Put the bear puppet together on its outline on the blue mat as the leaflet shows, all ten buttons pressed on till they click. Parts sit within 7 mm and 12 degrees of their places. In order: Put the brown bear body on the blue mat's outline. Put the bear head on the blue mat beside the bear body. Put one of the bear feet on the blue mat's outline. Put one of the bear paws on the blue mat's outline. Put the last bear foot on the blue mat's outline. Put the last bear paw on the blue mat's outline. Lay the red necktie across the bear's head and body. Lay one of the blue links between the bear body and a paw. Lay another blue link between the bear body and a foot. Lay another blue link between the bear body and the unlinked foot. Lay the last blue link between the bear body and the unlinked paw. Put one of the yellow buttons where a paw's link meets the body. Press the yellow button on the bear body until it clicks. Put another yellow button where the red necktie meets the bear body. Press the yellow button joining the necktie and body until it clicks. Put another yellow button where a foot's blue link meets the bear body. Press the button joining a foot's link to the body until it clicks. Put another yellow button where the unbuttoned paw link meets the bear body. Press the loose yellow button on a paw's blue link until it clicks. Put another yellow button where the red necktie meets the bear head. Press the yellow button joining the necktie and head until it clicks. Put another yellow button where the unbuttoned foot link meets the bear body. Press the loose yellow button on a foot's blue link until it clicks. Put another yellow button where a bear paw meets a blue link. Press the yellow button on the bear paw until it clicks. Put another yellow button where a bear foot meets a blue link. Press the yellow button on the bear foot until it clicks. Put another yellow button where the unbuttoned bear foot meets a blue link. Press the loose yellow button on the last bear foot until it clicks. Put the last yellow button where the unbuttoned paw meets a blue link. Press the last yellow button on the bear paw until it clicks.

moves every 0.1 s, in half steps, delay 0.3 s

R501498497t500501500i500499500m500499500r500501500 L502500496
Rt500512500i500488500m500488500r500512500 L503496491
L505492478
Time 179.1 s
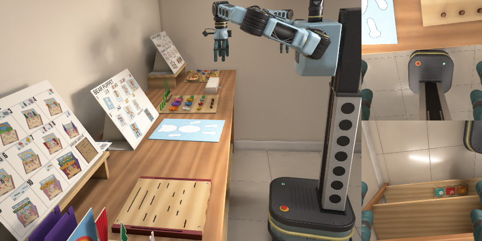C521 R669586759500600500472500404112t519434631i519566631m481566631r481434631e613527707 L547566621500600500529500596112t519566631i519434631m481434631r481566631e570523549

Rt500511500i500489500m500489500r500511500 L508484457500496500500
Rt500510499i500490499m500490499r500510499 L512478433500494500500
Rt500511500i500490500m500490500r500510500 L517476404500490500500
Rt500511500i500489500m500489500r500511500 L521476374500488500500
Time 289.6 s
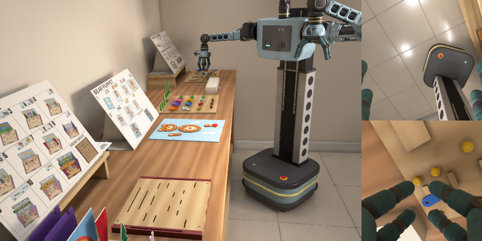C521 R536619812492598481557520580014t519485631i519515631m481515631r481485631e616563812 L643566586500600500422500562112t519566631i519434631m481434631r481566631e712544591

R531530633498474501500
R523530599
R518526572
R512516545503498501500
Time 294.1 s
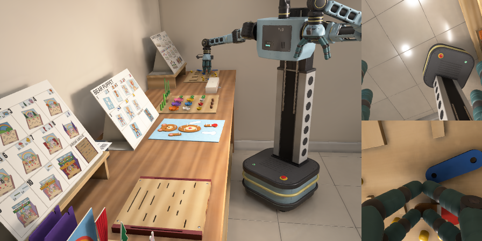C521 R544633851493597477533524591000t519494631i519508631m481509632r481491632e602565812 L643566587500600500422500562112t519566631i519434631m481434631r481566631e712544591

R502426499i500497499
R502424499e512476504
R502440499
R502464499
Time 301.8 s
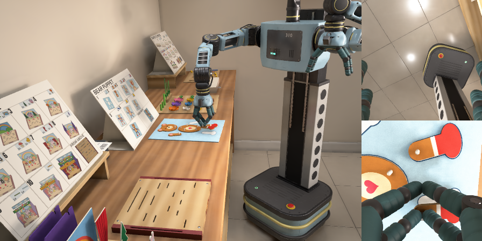C521 R518630569500600501594500466000t519494630i519507630m481508631r481492631e535554641 L629566515500600500423500563112t519566631i519434631m481434631r481566631e698544520

hold
R500498504
R500498507
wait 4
R503502501
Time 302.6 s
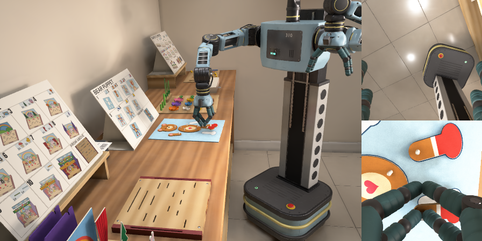C521 R518630569500600500594500466000t519494630i519507630m481508631r481492631e535554641 L629566515500600500423500563112t519566631i519434631m481434631r481566631e698544520

R506508498
R508514497
R508520497499500498500
R506522498
R503524501
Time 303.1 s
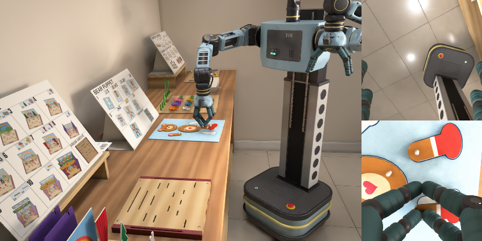C521 R519631569500600500594500466000t519494630i519507630m481508631r481492631e535554641 L629566515500600500423500563112t519566631i519434631m481434631r481566631e698544520

R501520502
R501516502
hold
hold
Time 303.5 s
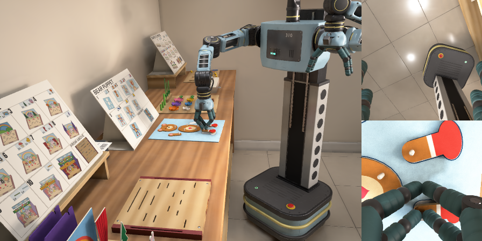C521 R519635569501600500594500466000t519494630i519507630m481508631r481492631e536556640 L629566515500600500423500563112t519566631i519434631m481434631r481566631e698544520

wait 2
Rt500499500i500499500m500498499r500502499
Rt500494501i500504501m500503500r500497500
Rt500492501i500507501m500506500r500493500
Rt500493501i500507501m500506500r500493500
Rm500505500
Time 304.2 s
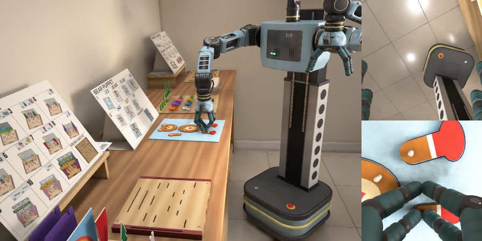C521 R519636568500600500594500466000t519494630i519507630m481508631r481492631e537557639 L629566515500600500423500563112t519566631i519434631m481434631r481566631e698544520

R500498504t500498500i500503500r500498500
Rm500501500
hold
hold
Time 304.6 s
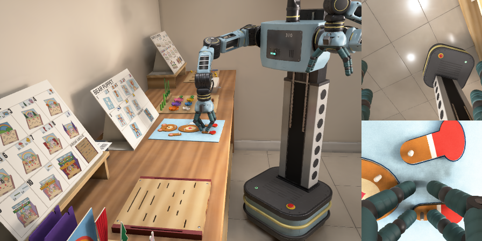C521 R519636568500600500594500466012t519486631i519514631m481514631r481485631e537557639 L629566515500600500423500563112t519566631i519434631m481434631r481566631e698544520

R501494502
R501488502
R501474502
R500460504
R500446504
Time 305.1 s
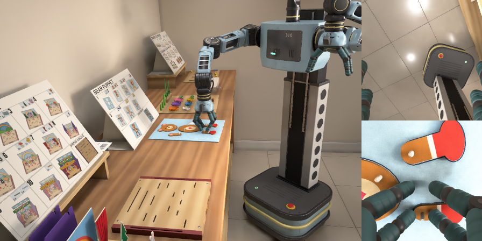C521 R519636569500600500594500466014t519485631i519515631m481515631r481485631e537557640 L629566515500600500423500563112t519566631i519434631m481434631r481566631e698544520

R500438504
R501446502
R501462502
R501478502
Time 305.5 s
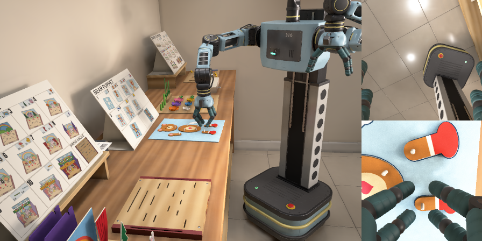C521 R519630569500600500594500466014t519485631i519515631m481515631r481485631e536554641 L629566515500600500423500563112t519566631i519434631m481434631r481566631e698544520

hold
hold
hold
hold
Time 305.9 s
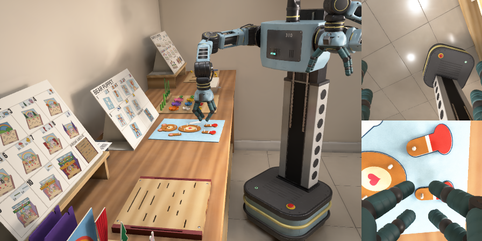C521 R519624568500600500594500466014t519485631i519515631m481515631r481485631e535551642 L629566515500600500423500563112t519566631i519434631m481434631r481566631e698544520

B498498500
B492493500
B484486500
B476478500
R502496511498500501500 B468471500
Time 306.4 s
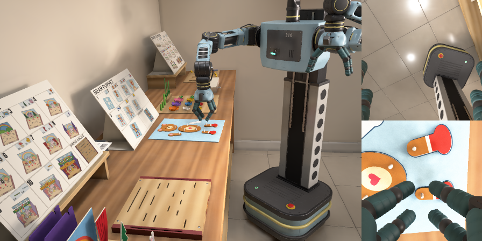C521 R519624569500600500594500466014t519485631i519515631m481515631r481485631e535551642 L629566515500600500423500563112t519566631i519434631m481434631r481566631e698544520

B461465500
B456461500
B452458500
B450456500
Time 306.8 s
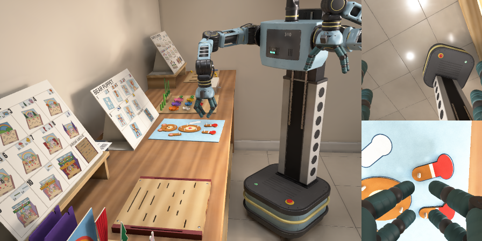C521 R522624581500600500594500466014t519485631i519515631m481515631r481485631e537550655 L632566528500600500423500563112t519566631i519434631m481434631r481566631e701544532

B450455500
B451456500
B453458500
B457461500
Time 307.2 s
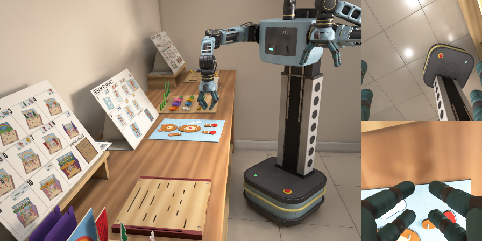C521 R527624607500600500594500466014t519485631i519515631m481515631r481485631e543550681 L637566554500600500423500563112t519566631i519434631m481434631r481566631e706544558

B462466500
B469472500
B476479500
B485487500
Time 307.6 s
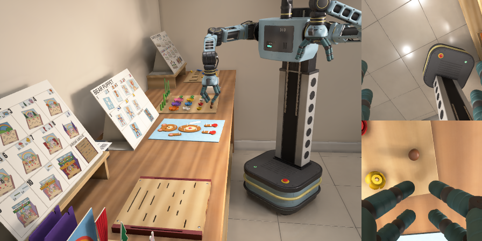C521 R533623634500600500594500466014t519485631i519515631m481515631r481485631e548551707 L642566581500600500423500563112t519566631i519434631m481434631r481566631e711544585

B493494500
hold
hold
hold
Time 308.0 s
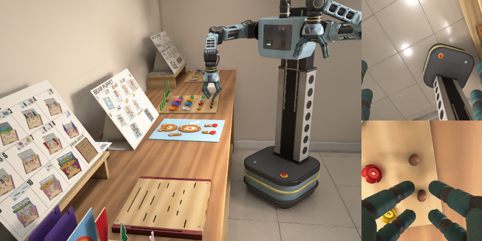C521 R535623649500600500594500466014t519485631i519515631m481515631r481485631e551551721 L645565595500600499423500563112t519566631i519434631m481434631r481566631e714544599

hold
hold
hold
hold
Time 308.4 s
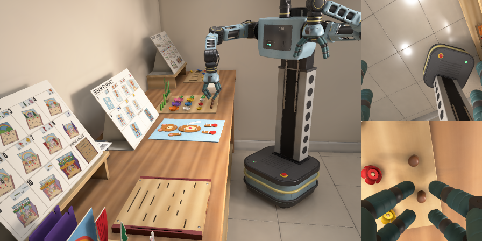C521 R535624648500600500594500466014t519485631i519515631m481515631r481485631e551551721 L645566594500600500423500563112t519566631i519434631m481434631r481566631e714544599

hold
hold
hold
R499496517
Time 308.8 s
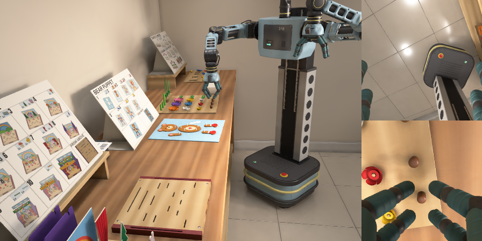C521 R536624648500600500594500466014t519485631i519515631m481515631r481485631e551551722 L645566595500600500423500563112t519566631i519434631m481434631r481566631e714544599

R497492533
R492488562500496500500
R489484590500492500500
R485484624500484500500
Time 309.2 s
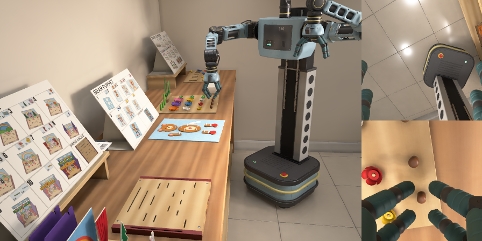C521 R536624649500600500594500466014t519485631i519515631m481515631r481485631e551550722 L645566595500600500423500563112t519566631i519434631m481434631r481566631e714544599

R485484650500476500500
R485486669502470499500
R487488675502468499500
R490490677501466497500
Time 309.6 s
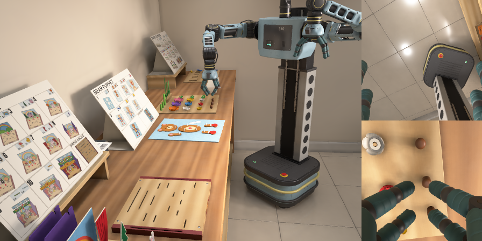C521 R534622661499600500595500470014t519485631i519515631m481515631r481485631e546547735 L645566595500600500423500563112t519566631i519434631m481434631r481566631e714544599

R493492678501466497500
R496494679503464498500
R499496679503464498500
R502496677503464498500
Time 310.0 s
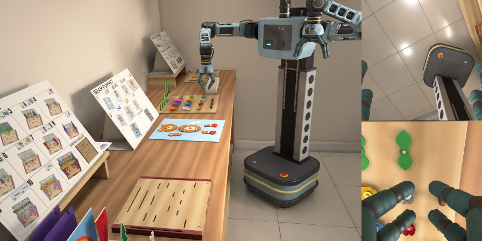C521 R531619687499600499599501486014t519485631i519515631m481515631r481485631e543545761 L645566595500600500423500563112t519566631i519434631m481434631r481566631e714544599

R505496678502466499500
R508496678502466499500
R510498679503466501500
R512500678504464500500e632540605
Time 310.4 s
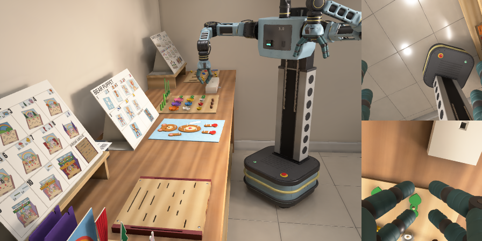C521 R530619716500600499600500506014t519485631i519515631m481515631r481485631e552547788 L645566595500600500423500563112t519566631i519434631m481434631r481566631e714544599

R515500678504464500500e638540589
R518500676502464499500e641540571
R523502676502464499500e637528554
R524502677502466499500e633522540
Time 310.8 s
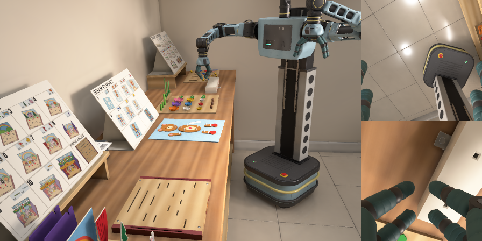C521 R531618744499600499597501524014t519485631i519515631m481515631r481485631e570552809 L645566595500600500423500563112t519566631i519434631m481434631r481566631e714544599

R526502678504466500500e625512529
R529502679504466500500e616508518
R534504678503464501500e604502509
R535504677503464501500e590498504
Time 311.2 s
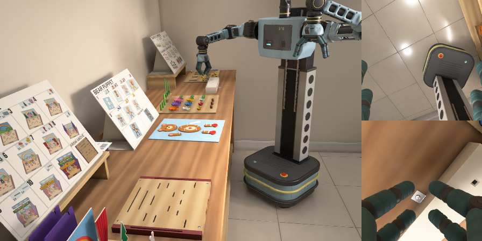C521 R533618772500600498590501543014t519485631i519515631m481515631r481485631e593558820 L645566595500600500423500563112t519566631i519434631m481434631r481566631e714544599

R540504677502464499500e578498500
R541504675502466499500e563494498
R543506674503466501500e550494496
R546508675503466501500e534494497
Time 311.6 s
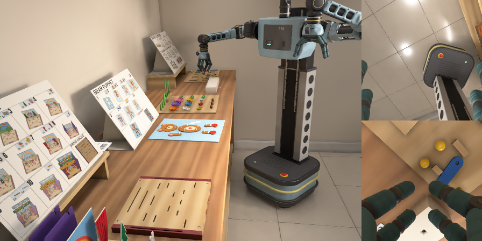C521 R537619800500600499580501560014t519485631i519515631m481515631r481485631e610559822 L645566595500600500423500563112t519566631i519434631m481434631r481566631e714544599

R548508674503466501500e522496498
R551516672503466501500e509498499
R551524665503470501500e497502499
R549536647503478501500e482508502
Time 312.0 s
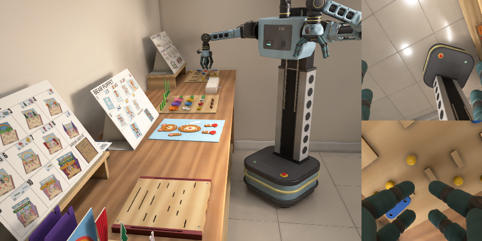C521 R543620828500600499568501574014t519485631i519515631m481515631r481485631e619558822 L645566595500600500423500563112t519566631i519434631m481434631r481566631e714544599

R544542624504486500500e475514502
R533538593
R523530566
R514518541
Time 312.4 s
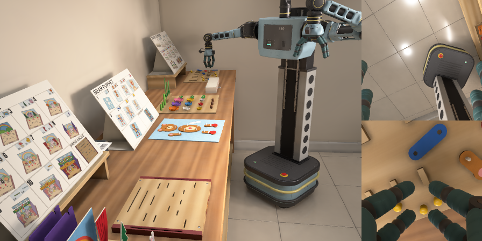C521 R551623854500600498554502584014t519485631i519515631m481515631r481485631e619559822 L645566595500600500423500563112t519566631i519434631m481434631r481566631e714544599

R508510523
R505504511
hold
hold
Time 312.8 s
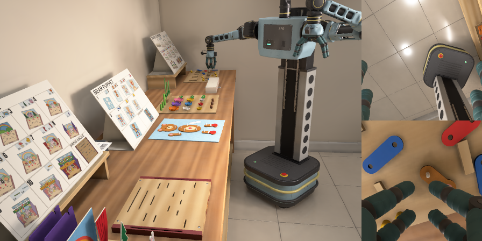C521 R555629866500600499552501585014t519485631i519515631m481515631r481485631e615561822 L645566596500600500423500563112t519566631i519434631m481434631r481566631e714544599

R502500499500500500500
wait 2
R500498500
R500500500
R500510500
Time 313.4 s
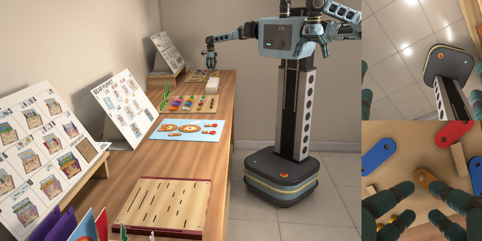C521 R555630868500600500552500586014t519485631i519515631m481515631r481485631e615561822 L645566595500600500423500563112t519566631i519434631m481434631r481566631e714544599

R498520501
R498528501
R498528501
R500524500
R502518499
hold
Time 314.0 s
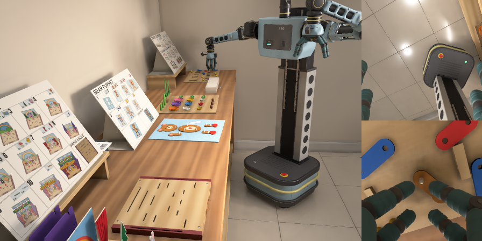C521 R555632868500600500552500586014t519485631i519515631m481515631r481485631e614562822 L645566595500600500423500563112t519566631i519434631m481434631r481566631e714544599

hold
hold
R500500500
hold
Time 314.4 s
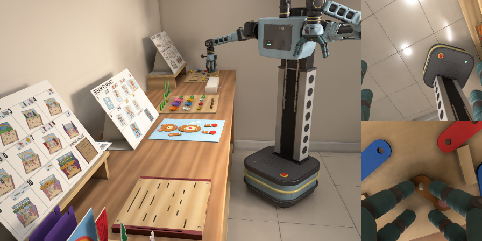C521 R555636868500600500552500586014t519485631i519515631m481515631r481485631e613563822 L645566595500600500423500563112t519566631i519434631m481434631r481566631e714544599

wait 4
R501500497
hold
hold
R501500497
hold
hold
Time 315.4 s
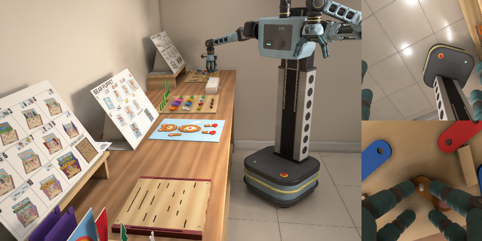C521 R555636868500600500552500586014t519485631i519515631m481515631r481485631e613563822 L645566595500600500423500563112t519566631i519434631m481434631r481566631e714544599

hold
Rt500505500i500495500m500495500r500505500
hold
Rt500505500i500495500m500495500r500505500
Rt500506500i500494500m500495500r500505500
Rt500505500i500495500m500495500r500505500
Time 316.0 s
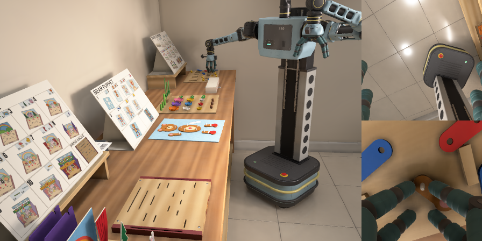C521 R555636868500600500552500586011t519487631i519514631m481513631r481487631e613563822 L645566595500600500423500563112t519566631i519434631m481434631r481566631e714544599

Rt500505500i500497500m500495500r500505500
R502498499t500502499i500497499m500499500r500501500
R502494499t500505497i500492496m500495497r500505497
R501484502t500507496i500487494m500491495r500509495
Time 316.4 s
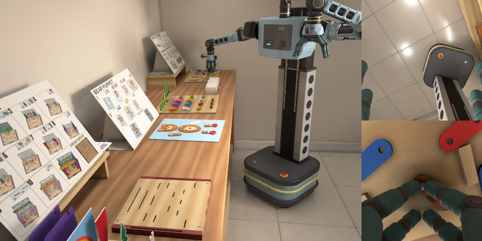C521 R555636868500600500552500586002t519492632i519510632m481508631r481492631e613563822 L645566595500600500423500563112t519566631i519434631m481434631r481566631e714544599

R501468502
R502462499t500507497
R502468499
R502478499
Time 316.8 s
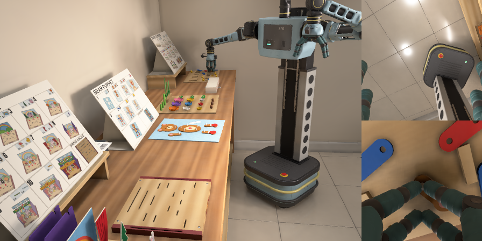C521 R555635868500600500552500586000t519493631i519509631m481506630r481494630e614563822 L645566596500600500423500563112t519566631i519434631m481434631r481566631e714544599

hold
hold
hold
hold
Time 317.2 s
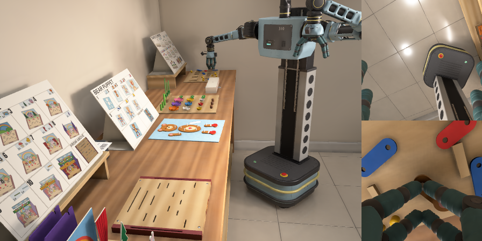C521 R555630868500600500552500586000t519493631i519509631m481506630r481494630e615560822 L645566595500600500423500563112t519566631i519434631m481434631r481566631e714544599

B502502500
B509508500
B519516500
B529525500
B537532501
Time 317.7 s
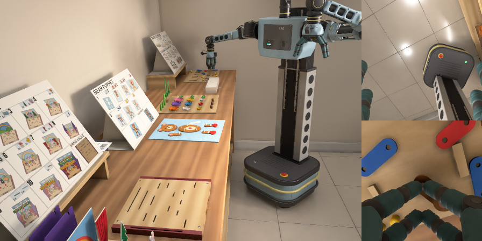C521 R555630868500600500552500586000t519493631i519509631m481506630r481494630e615560822 L645565595500600500423500563112t519566631i519434631m481434631r481566631e714544599

B543537501
B547540501
B549542500
B548541500
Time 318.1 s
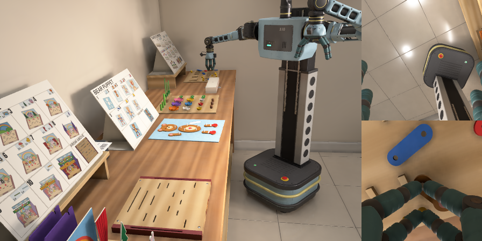C521 R552630853500600500552500586000t519493631i519509631m481506630r481494630e612560807 L642565581500600500423500563112t519566631i519434631m481434631r481566631e711544585

B545538500
B540534501
B533528501
B524521501
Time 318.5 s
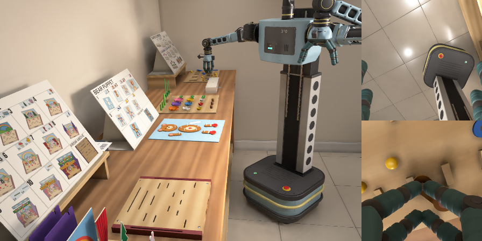C521 R546629827500600500552500586000t519493631i519509631m481506630r481494630e605560781 L636566555500600500423500563112t519566631i519434631m481434631r481566631e705544559

B514512500
hold
hold
hold
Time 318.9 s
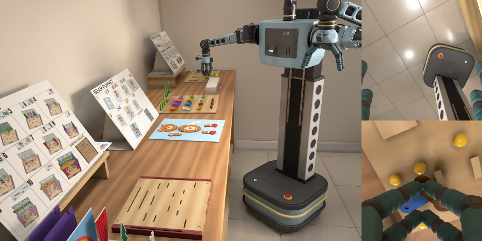C521 R541629807500600500551499586000t519493631i519509631m481506630r481494630e601560763 L632566535500600500422500563112t519566631i519434631m481434631r481566631e702544540

hold
hold
hold
hold
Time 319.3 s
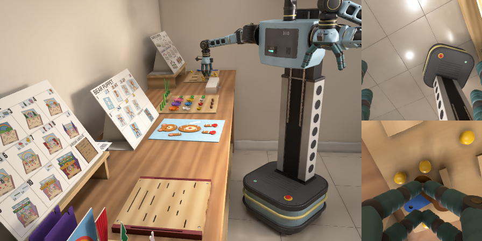C521 R541630807500600500551500586000t519493631i519509631m481506630r481494630e601560761 L632565535500600499422500563112t519566631i519434631m481434631r481566631e701544539

hold
R498492489
R494484475
R486474449
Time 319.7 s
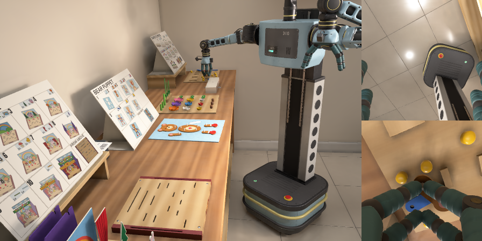C521 R541629806500600500551500586000t519493631i519509631m481506630r481494630e601560761 L632566534500600500422500563112t519566631i519434631m481434631r481566631e701544539

R479470423
R471474388e528492499
R464482359e527496497
R458488339e513498499
